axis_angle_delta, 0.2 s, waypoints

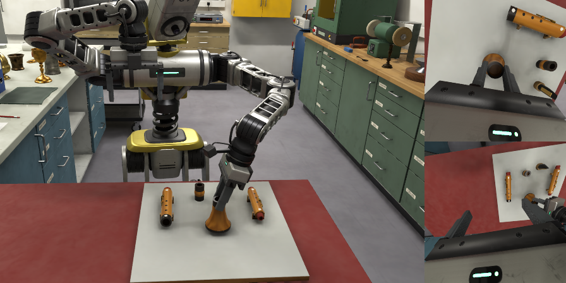R 428 -109 341, 0 0 -100, 0 100 0, 110. L 570 87 96, -2 -34 -94, -100 5 0, 33. Camera 1434 -117 643, -90 19 -39, 19 98 3

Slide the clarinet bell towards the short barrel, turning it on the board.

right position: 0.0 0.0 0.0
left position: -1.7 -0.8 0.0; rotation: 0.00 0.00 -1.00 22.5; gripper: 2.3
